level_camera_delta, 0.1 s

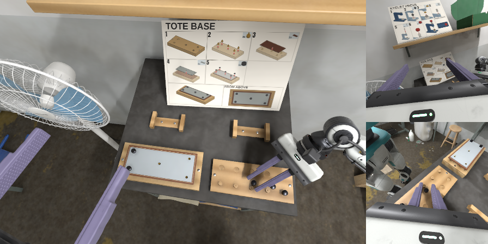R 170 647 93, -62 72 -32, -47 -1 88, 28. L -169 267 76, 39 7 92, 92 7 -40, 128. Base. Camera 691, -7 90 42, 100 8 0

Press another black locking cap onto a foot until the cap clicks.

R500509500500500500500 L500500500 B500500500
